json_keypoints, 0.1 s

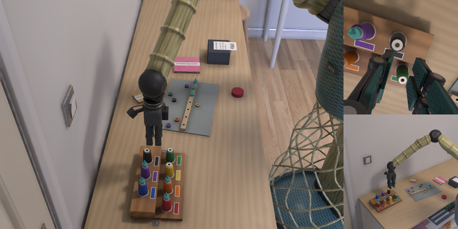R 838 -33 153, 1 0 -100, -36 -93 0, 30. Base. Camera 1066 863 1080, -23 -71 -67, -95 31 0
{"arm": {"points": [837.7, -33.5, 273.1, 847.3, -9.9, 153.2, 829.5, -56.4, 153.0]}, "base": [0.0, 0.0, 0.000]}

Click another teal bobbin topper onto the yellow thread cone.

{"arm": {"points": [805.1, -75.0, 264.9, 814.1, -51.2, 144.9, 796.0, -98.6, 144.9]}, "base": [-0.1, 0.0, 0.000]}
